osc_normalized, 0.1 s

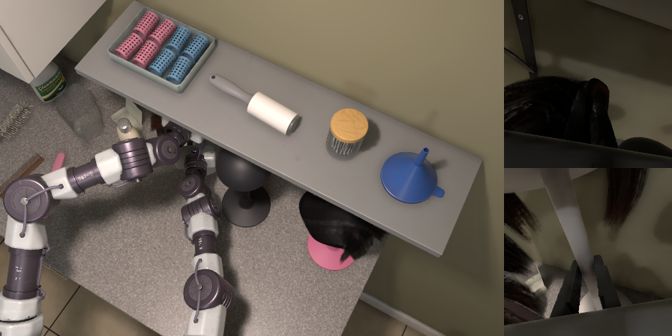R 818 236 163, 83 53 -16, 53 -85 0, 22. L 816 167 369, 96 2 -29, 2 -100 0, 10. Camera 242 -297 1473, 37 22 -90, 50 -87 -1

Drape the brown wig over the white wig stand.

[0.000, 0.000, 0.000, 0.000, 0.000, 0.000, 0.77, 0.000, 0.000, 0.000, 0.000, 0.000, 0.000, 0.89]
